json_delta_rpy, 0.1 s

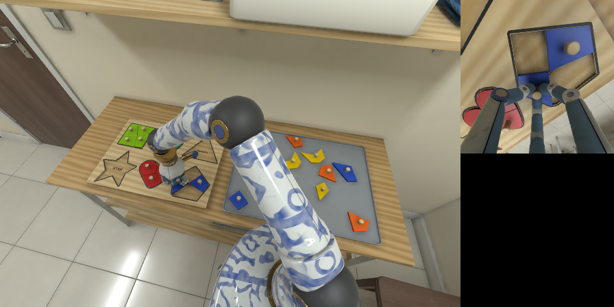R 343 438 795, 0 -1 -100, -98 -19 0, 8, tips 0 -13 146, 10 6 146, -11 6 146. Base. Camera 11 165 1526, 56 11 -82, 20 -98 0

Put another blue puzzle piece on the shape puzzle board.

{"arm": {"grip": 0.00, "thumb": {"thumb_x": 0.0, "thumb_y": -1.6, "thumb_z": 1.5}, "index": {"index_x": 2.4, "index_y": 1.6, "index_z": 2.0}, "middle": {"middle_x": -2.0, "middle_y": 1.4, "middle_z": 1.5}}}
